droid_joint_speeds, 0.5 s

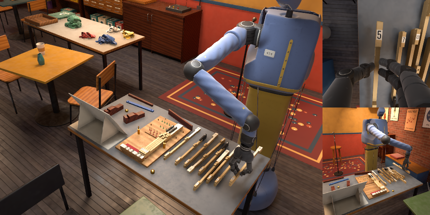R joints 82 20 -106 91 -72 -8 -96, 744 -13 97, 0 0 -100, -22 -97 0, 6, tips 0 -14 176, 15 15 178, -15 15 178. Torso joints 859. Base. Camera 1999 87 1293, -75 -37 -55, -45 89 2

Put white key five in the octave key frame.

[0.05, 0.30, -0.05, 0.17, 0.04, 0.00, -0.14, 1.00, 0.000, 0.000, 0.000, 0.000, 0.000, 0.000, 0.000, 0.000, 0.000, 0.001, 0.000, 0.000, 0.000]
